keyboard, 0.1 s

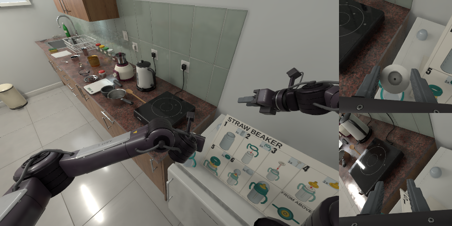R 301 340 426, -33 62 71, 91 41 6, 36. L 95 467 360, 30 65 70, 92 0 -39, 48. Base. Camera 699, 0 68 73, 100 0 0

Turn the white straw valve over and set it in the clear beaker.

L> a1 f15 x10
